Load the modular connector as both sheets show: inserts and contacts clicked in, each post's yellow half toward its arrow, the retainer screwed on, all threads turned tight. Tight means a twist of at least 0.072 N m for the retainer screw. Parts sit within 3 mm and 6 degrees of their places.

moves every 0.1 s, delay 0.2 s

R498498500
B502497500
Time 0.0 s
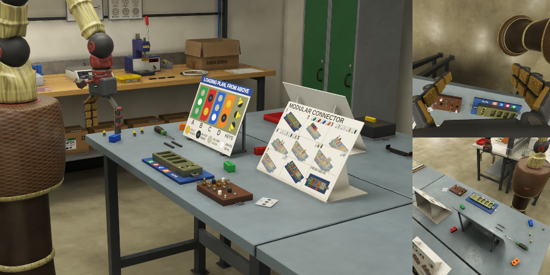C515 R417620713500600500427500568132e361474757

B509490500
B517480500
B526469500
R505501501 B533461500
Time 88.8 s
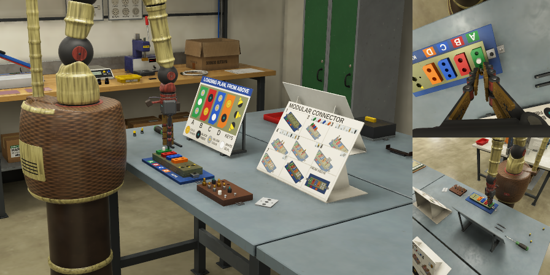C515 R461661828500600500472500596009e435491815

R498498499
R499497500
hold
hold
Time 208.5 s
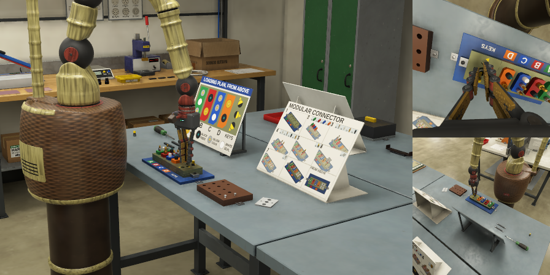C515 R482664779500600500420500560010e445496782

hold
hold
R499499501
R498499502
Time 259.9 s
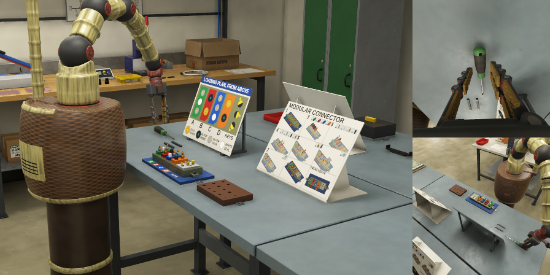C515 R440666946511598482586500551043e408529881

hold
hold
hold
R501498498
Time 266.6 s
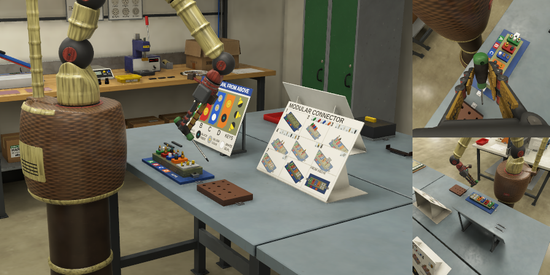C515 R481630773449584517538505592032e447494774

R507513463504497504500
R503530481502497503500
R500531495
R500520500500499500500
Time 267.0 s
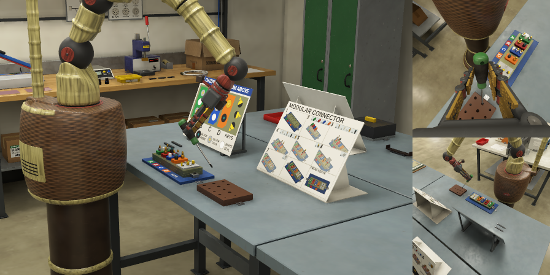C515 R486630752443579521533499594032e454502762

R499508501
hold
hold
hold
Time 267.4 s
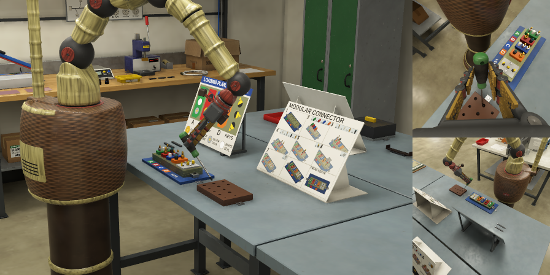C515 R487640751441578520532499595032e459509760

hold
R499499501
hold
hold
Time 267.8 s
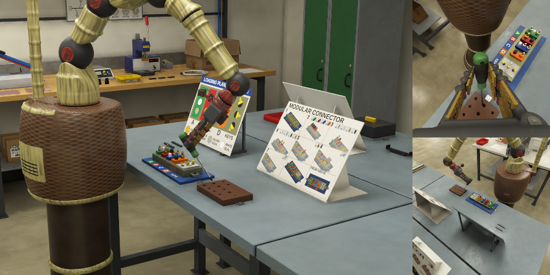C515 R487640751441578520532499595032e459509760

R498498501
hold
hold
R501503501
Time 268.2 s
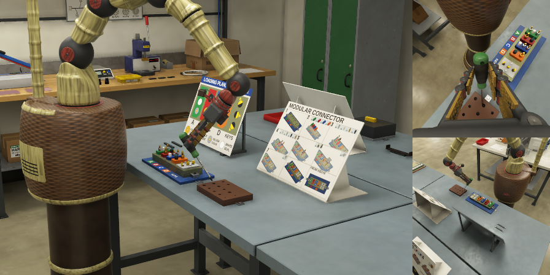C515 R487640751441578520532499595032e459509760

R503507502499500500500
R504509502
R505508500
R506502497499499496500
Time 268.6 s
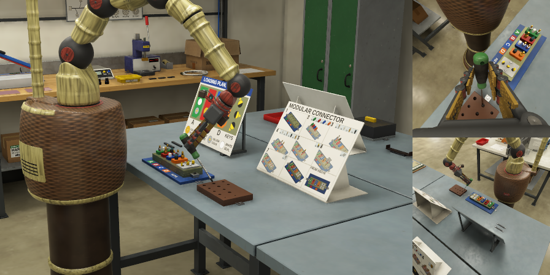C515 R487642752441578520532500595032e460511760

R507496496498500493500
R510491495497500489500
R511490495496500487500
R514489495496499485500
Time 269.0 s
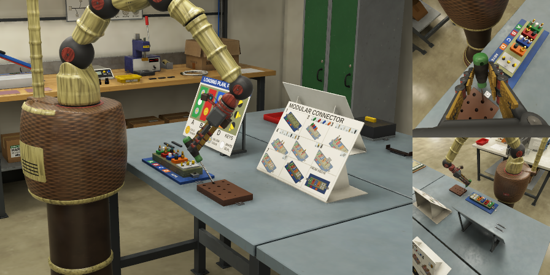C515 R490644751443580519532500595033e460511761

R515489495495499484500
R517489494495499482500
R516491494495500482500
R516492493495500482500
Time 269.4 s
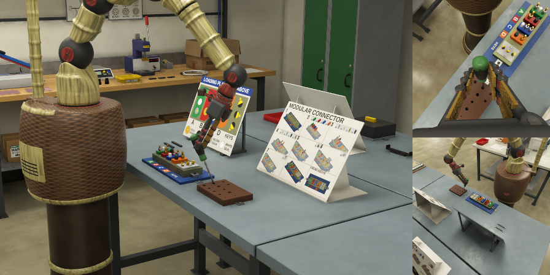C515 R496640749459591513532501595032e454502763

R516493492495500483500
R515495493495500484500
R513497494495500486500
R511497495496500488500
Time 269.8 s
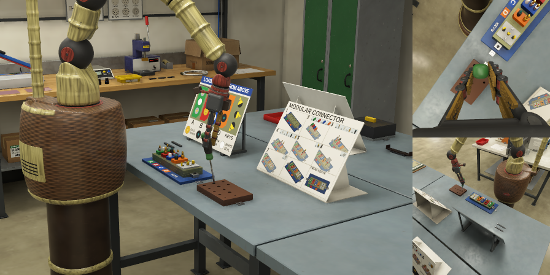C515 R503638746482598506531500595032e445495765

R508497497497500491500
R505497498498500493500
hold
R499498499499500498500
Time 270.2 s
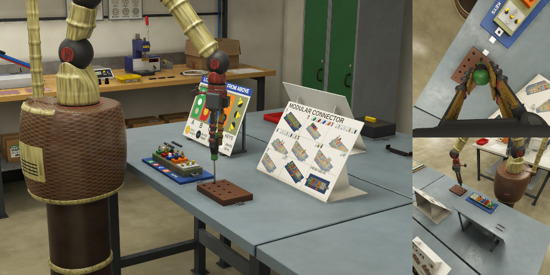C515 R508637744497600501531500595031e441492766

hold
hold
R497497500
R496495501
R496493501
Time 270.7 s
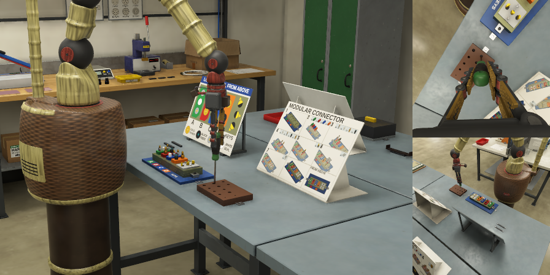C515 R509637744500600500531500595031e440491767

R497491501
R499489500
R499486500500498501500
R498481500500490501500
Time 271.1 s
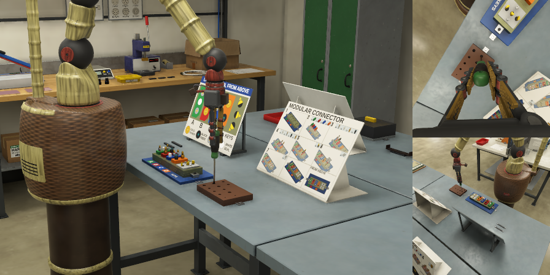C515 R508635744501600500531500595031e439490767

R497475502500481500500
R493470507501471500500
R490470513501465500500
R488478515500463500500
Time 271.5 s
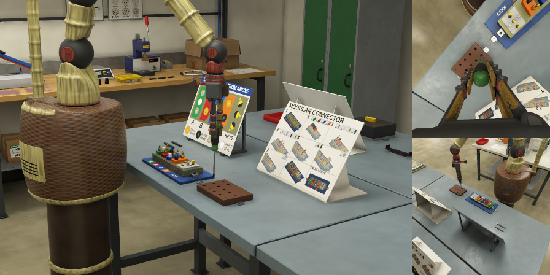C515 R508627745500600500513500599031e436486769

R488486515500462501500
R487491517500462501500
R486492520501462500500
R483492522501462500500
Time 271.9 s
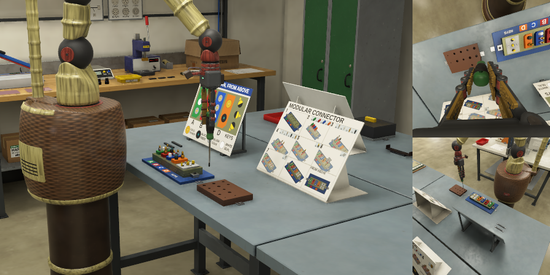C515 R504619751500600500460500592031e429480773

R482491522500462500500
R482491522500462500500
R482491522501462500500
R483491522501462501500
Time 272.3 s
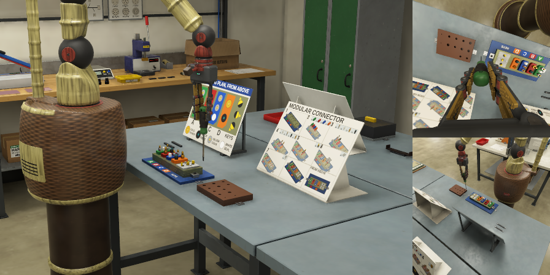C515 R497617760500600499418501558031e422476777

R483492522500462501500
R483492522500462500500
R483493521501462500500
R485499519501462500500
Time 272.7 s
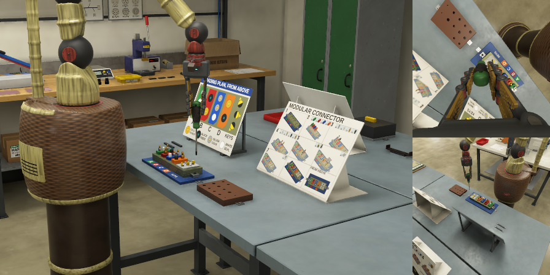C515 R491614769500600499400500507031e416473781

R488508515501463501500
R493517509501466501500
R497523503501471500500
R498521500500480499500
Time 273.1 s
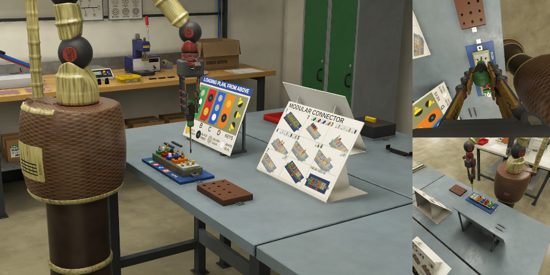C515 R485615776500600500411500455031e412472784

R498514500500489499500
R497505500500495500500
Re497505500
hold
